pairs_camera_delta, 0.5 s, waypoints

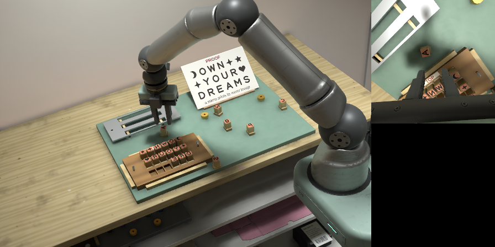R -70 -11 1666, 12 78 61, 97 3 -23, 30. Base. Camera 1107, -12 -78 -61

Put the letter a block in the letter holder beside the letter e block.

position x=-5 y=+6 z=+45 rotation rx=-0.9 ry=-6.1 rz=-4.8 | base forward=+0 left=+0 turn_left=+0.0
